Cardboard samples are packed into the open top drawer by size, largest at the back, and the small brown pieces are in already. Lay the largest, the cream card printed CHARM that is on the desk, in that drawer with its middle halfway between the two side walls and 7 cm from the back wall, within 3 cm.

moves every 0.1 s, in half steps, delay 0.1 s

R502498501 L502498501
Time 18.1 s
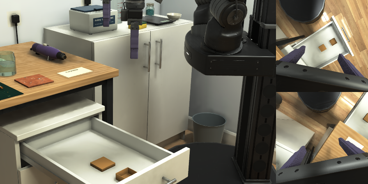C520 R470592704500600500501500400110e544496736 L501595595500600500501500400110e576491606

R505498507 L496500509499498502500
R511500514 L488504521497494505497
R518500531 L470508543496484509500
R528498547 L451514567495476515500
R533498559 L441516583493472519500
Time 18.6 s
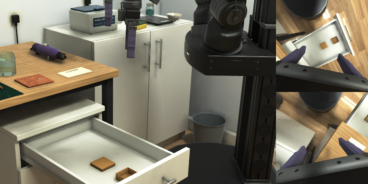C520 R473592709500600500501500400110e546495738 L495596601495600497510498401107e575491606

R537498561 L438516585492470521496
R537498561 L438518585492470521500
R535498560 L438518585492470521500
R535500560 L438516585492470521500
R536500558 L439516583492472521496
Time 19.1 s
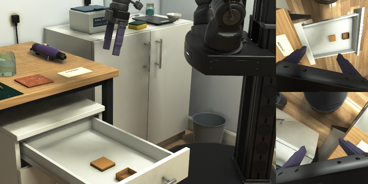C520 R482592725500600500501500400110e556491748 L477602624480597486538494408103e562492609

R533498554 L439516583492472521500
R530498548 L439516583492470521500
R523500538 L440520582492470521500
R517500524 L440524580492472521497
R510498512 L443536574494478517500
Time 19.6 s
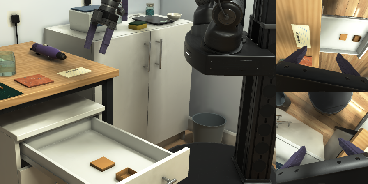C520 R489592738500600500501500400110e565490755 L460607647470591471563497423096e542499624

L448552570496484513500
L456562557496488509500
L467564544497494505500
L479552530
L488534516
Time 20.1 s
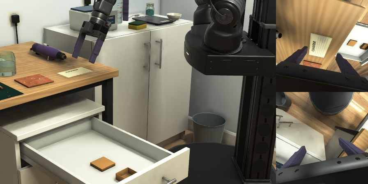C520 R490592739500600500501500400110e566490755 L448623663467587463573499431096e526514644

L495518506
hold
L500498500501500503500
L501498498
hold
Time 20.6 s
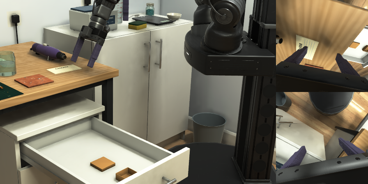C520 R490592739500600500501500400110e566490755 L446626665465587464572500431096e523517647

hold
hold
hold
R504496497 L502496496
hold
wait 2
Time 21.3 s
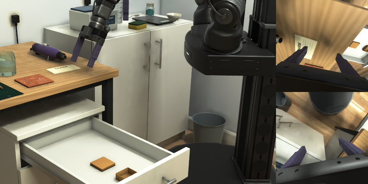C520 R490591739500600500501500400110e566490755 L446626665465587464572500431096e523517647

L492500507500504500493
L479502516500506500500
L459504533500512500500
L445508544500516500500
L453506537502514501500
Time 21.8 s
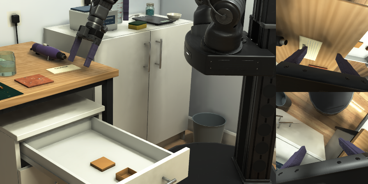C520 R490591739500600500501500400110e566490755 L441627669464587465569500427093e521521649

L471502523502510501500
L488498512
hold
hold
L501498498
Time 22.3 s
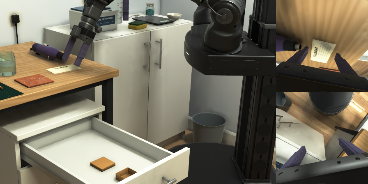C520 R490591739500600500501500400110e566490755 L434628675462587468563500423089e518527651

hold
L501502498e496506496
L501506498e495508497
L501508498e496508500
L500506500499500502500
L501506498
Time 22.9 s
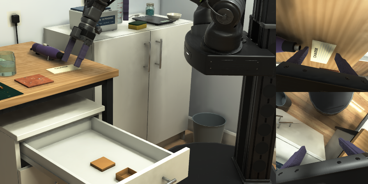C520 R490591739500600500501500400110e566490755 L434629675462587469563500422089e518528651

L501506498
L501508498
L503508499
L503506499
L501506498
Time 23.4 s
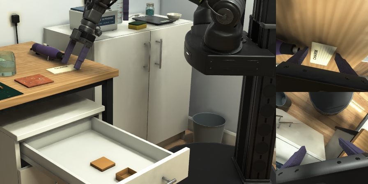C520 R490591739500600500501500400110e566490755 L433631675461586468563500423089e517529652

L501506498
L501498498
hold
hold
hold
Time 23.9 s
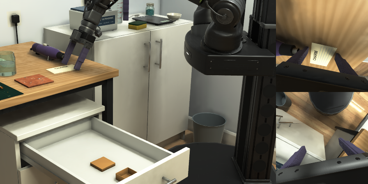C520 R490591739500600500501500400110e566490755 L433632675461586468563500422089e517529652

hold
hold
L503498499500498500497
L503498499500498500496
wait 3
L501498498500500500497
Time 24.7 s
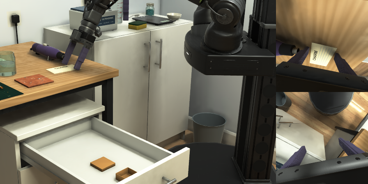C520 R490591739500600500501500400110e566490755 L433632675461586468564500423085e517529652

hold
L503500499500500500497
hold
L503498499502500501497
hold
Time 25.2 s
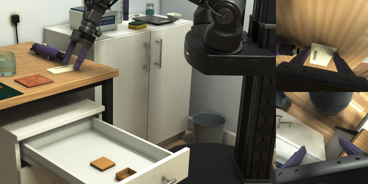C520 R490591739500600500501500400110e566490755 L433632675461586468564500423079e517529652

L501498498500500500497
hold
hold
L501498498500500500496
L501498498500500500509
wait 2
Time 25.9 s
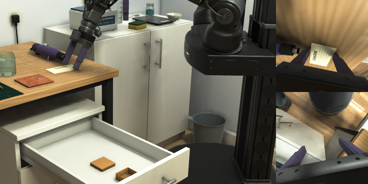C520 R490591739500600500501500400110e566490755 L433632675461587468564500423075e517529652

hold
hold
L503488499
L504474496500502500500
L511456483500504500500
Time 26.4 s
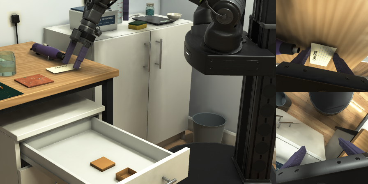C520 R490591739500600500501500400110e566490755 L433630674461587468564500423076e517529652

L519448467500508500500
L530462439500512500500
L543482418500516500500
L549494410500520500500
L550496409501520498500
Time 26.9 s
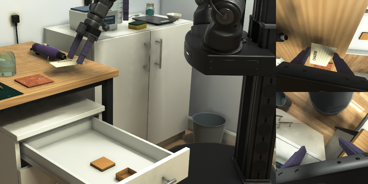C520 R490591739500600500501500400110e566490755 L441622660457586473554501416076e525514641

L549498410501520498500
L547498409498520499500
L547496409498518499500e544470437
L548496412500518500500
L549498410500520500500
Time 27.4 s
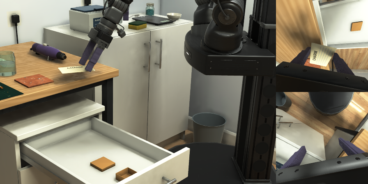C520 R490591739500600500501500400110e566490755 L454621635453586481537500407076e537502623

L548498412501520498500
L544498421501518498500
L537498434500514500500
L528498453498510499500
L517498470500506500500
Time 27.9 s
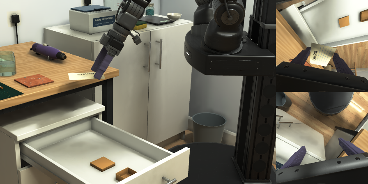C520 R490591739500600500501500400110e566490755 L466621614451586490521501402076e551497611

L509500487500502500500
hold
hold
hold
hold
L499498502
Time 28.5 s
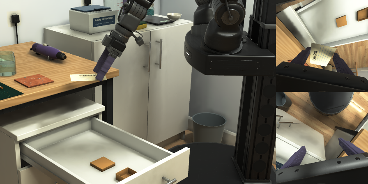C520 R490591739500600500501500400110e566490755 L467621612451586491519500402076e553496609

hold
hold
hold
L500512500
L498532499
L492562498
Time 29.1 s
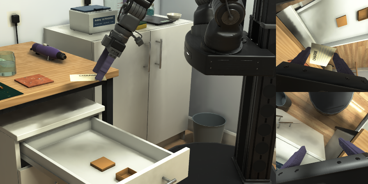C520 R490591739500600500501500400110e566490755 L467622612451586491519500402076e552497609

L490588497
L487598498
L487598500
L487598500
L487600498e446590469
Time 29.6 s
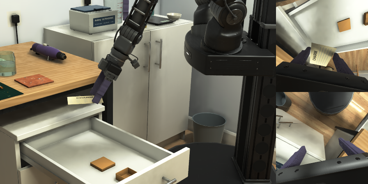C520 R490591739500600500501500400110e566490755 L464645612451587490519500402076e536513602

L487600498
L487600498
L487598500
L485598504e469596496
L474592516e464594518
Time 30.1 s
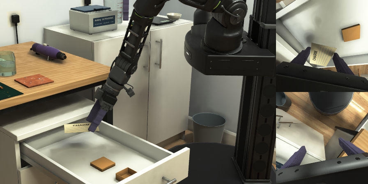C520 R490591739500600500501500400110e566490755 L460673611451587491519500402076e523538595

L463582531
L462562537
L468540533
L476522526
L486514515
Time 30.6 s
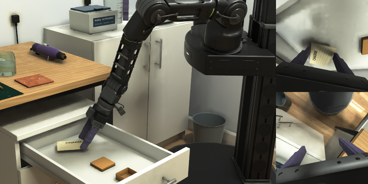C520 R490591739500600500501500400110e566490755 L451693619451587491519500402076e515559603

L492508507
L499508502
L500506500
L501506498
hold
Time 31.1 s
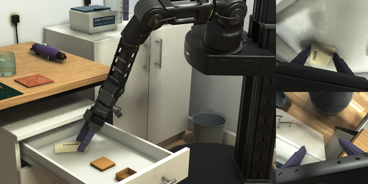C520 R490591739500600500501500400110e566490755 L448697621451586491519500402076e514562605

L502500501
hold
hold
L502500501500500500518
hold
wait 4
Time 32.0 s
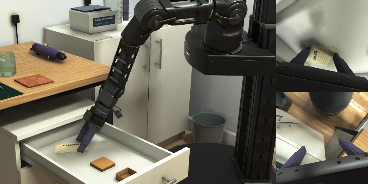C520 R490591739500600500501500400110e566490755 L448697621451586491519500402082e514563605

hold
hold
L502492496
L504478496
L511452492
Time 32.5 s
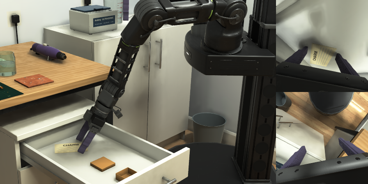C520 R490591739500600500501500400110e566490755 L449697621451586490519500402094e514562605

L523422485e512424484
L539410479
L551412474
L558418468
L561420468e549416473
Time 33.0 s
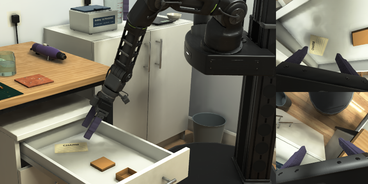C520 R490591739500600500501500400110e566489755 L457677616450586490519500402094e520543598

L554432473
L536454482
L518476491
L509490495
hold
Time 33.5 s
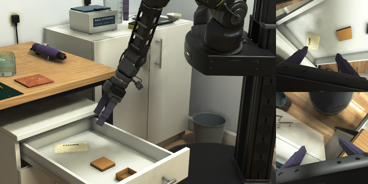C520 R490591739500600500501500400110e566490755 L468662610450586491519500402094e530527593

hold
hold
hold
hold
hold
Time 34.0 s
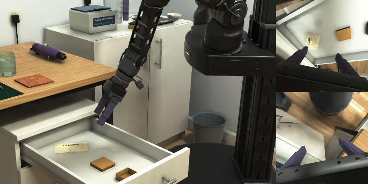C520 R490591739500600500501500400110e566490755 L468662610451586491519500402094e530527593

hold
hold
hold
hold
hold
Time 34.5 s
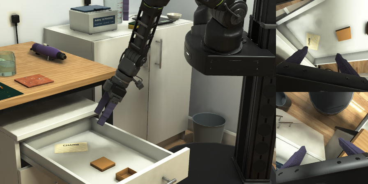C520 R490591739500600500501500400110e566490755 L468662610451586491519500402094e530527593

done
